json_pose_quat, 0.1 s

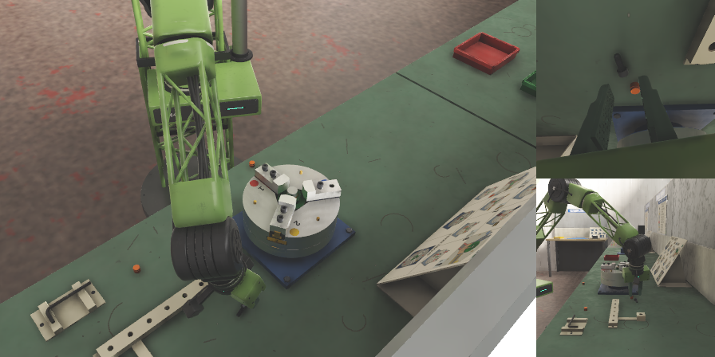R 931 45 27, -17 26 -95, -73 -68 -6, 32. Base. Camera 1393 -28 838, -68 16 -72, 20 98 2
{"arm": {"position": [0.931, 0.045, 0.027], "rotation": [0.087, -0.908, 0.388, 0.130], "gripper": 0.032}, "base": [0.000, 0.000, 0.000]}

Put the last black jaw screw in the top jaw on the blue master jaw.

{"arm": {"position": [0.932, 0.045, 0.025], "rotation": [0.014, -0.931, 0.365, 0.022]}}
